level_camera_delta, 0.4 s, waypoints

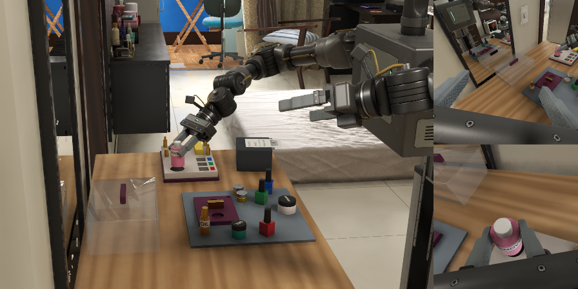R -113 645 1718, -65 58 -50, -61 0 79, 40. L 163 333 1103, -80 32 50, 59 38 71, 110. Base. Camera 1577, 0 34 94, 100 -1 0

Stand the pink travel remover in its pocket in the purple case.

R498505501501501500495 L500500499 B500500500
